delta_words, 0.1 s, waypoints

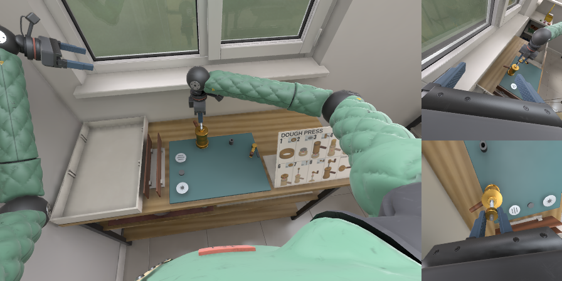R -45 632 603, 0 100 1, 6 1 -100, 26. L -448 366 637, 72 51 47, 54 2 -84, 110. Camera 850, 0 80 60, 100 0 0

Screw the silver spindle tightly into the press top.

R right 1 down 3 tipaway 0 open 15 L away 1
